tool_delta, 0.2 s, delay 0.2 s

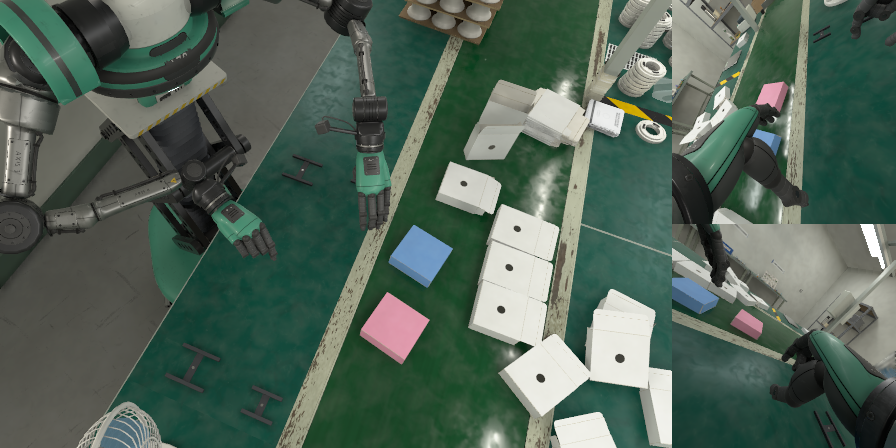R -100 924 466, 37 87 -33, 64 -50 -58, 26, tips 15 18 124, 15 75 125, 7 43 75, -10 40 66, -21 39 60. L 115 906 594, 0 100 1, -13 -1 99, 96, tips 15 23 117, 21 -116 117, 4 -116 120, -13 -117 116, -28 -112 97. Base. Camera 1039, 5 86 50, 100 -6 0

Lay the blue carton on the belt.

done
